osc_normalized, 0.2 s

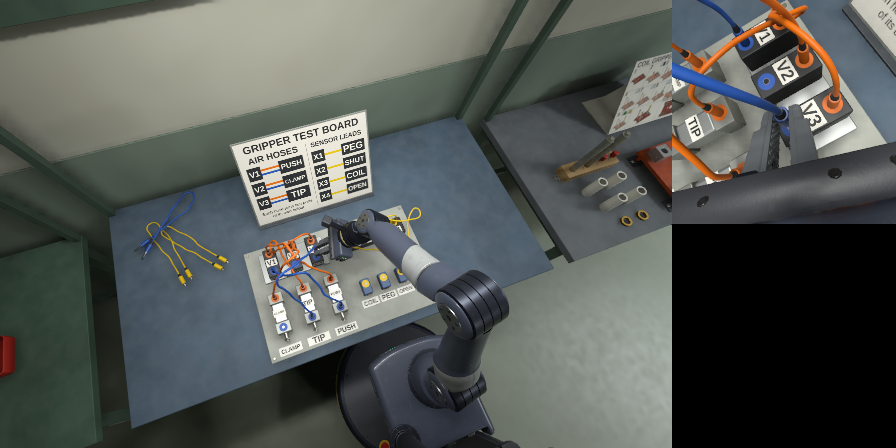R 515 214 129, 17 62 -76, 97 -26 0, 12. Base. Camera 209 301 1086, 35 -16 -92, -34 -94 3

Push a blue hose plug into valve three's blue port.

[-0.013, -0.002, -0.018, 0.017, 0.006, 0.000, 0.99, 0.000, 0.000, 0.000]
